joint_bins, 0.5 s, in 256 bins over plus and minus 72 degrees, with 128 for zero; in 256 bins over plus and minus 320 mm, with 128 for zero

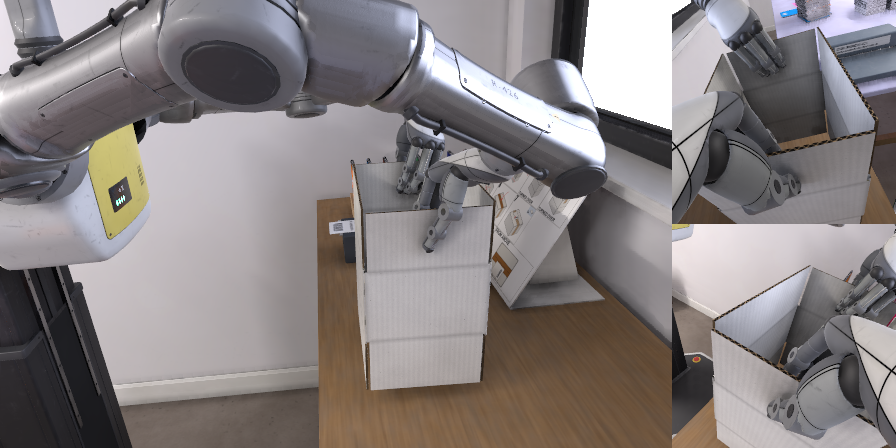R joints 101 56 -124 72 -14 80 91, 596 -209 1077, -37 -7 -93, -19 98 1, 0, tips 17 42 134, 25 58 135, 6 55 135, -11 52 131. L joints 71 43 -50 95 111 -75 -9, 603 33 1077, -37 -7 -93, -19 98 0, 0, tips 17 -42 134, 18 -56 135, 6 -59 134, -11 -63 131. Torso joints 751. Base. Camera 460 -816 1365, 2 92 -38, 99 -6 -9

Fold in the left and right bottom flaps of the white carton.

128 128 128 128 128 128 128 0 128 128 128 128 128 128 128 128 128 128 128 128 128 128 128 128 128 128 128 0 128 128 128 128 128 128 128 128 128 128 128 128 128 137 128 129
